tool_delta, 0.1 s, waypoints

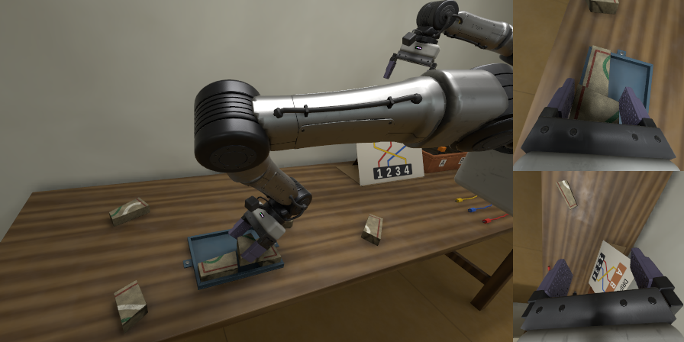R 467 69 818, -15 99 -1, -75 -11 65, 94. L 12 457 467, -66 68 -33, -46 -1 89, 71. Base. Camera 536, 5 47 88, 99 -10 0

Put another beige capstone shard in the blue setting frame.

R500500500 L499500500500500500490 B500500500
